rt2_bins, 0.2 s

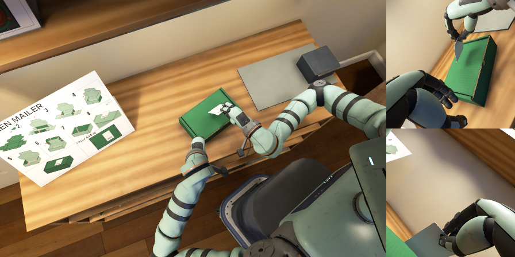R 464 -3 980, 70 0 -72, 72 -1 70, 0, tips 13 35 103, 18 44 105, 3 44 105. L 403 158 979, 1 0 -100, -82 57 0, 22, tips 13 -22 104, 18 -57 105, 3 -57 105. Base. Camera 235 289 1826, 27 -18 -94, -62 -78 -3

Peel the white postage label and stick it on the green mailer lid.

0 129 129 128 128 128 128 255 128 128 128 128 128 128 128 128 128 129 129 128 128 128 128 184 128 128 128 128 128 128 128 128 128 128 128 128
